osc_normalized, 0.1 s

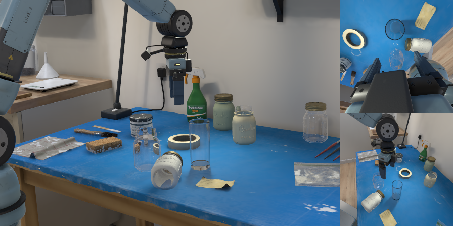R 673 351 228, -1 0 -100, 0 -100 0, 94. Camera 484 -1314 599, 10 97 -24, 99 -11 -4

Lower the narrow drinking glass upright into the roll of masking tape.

[0.091, -0.009, -0.068, 0.000, 0.000, 0.000, -1.00]
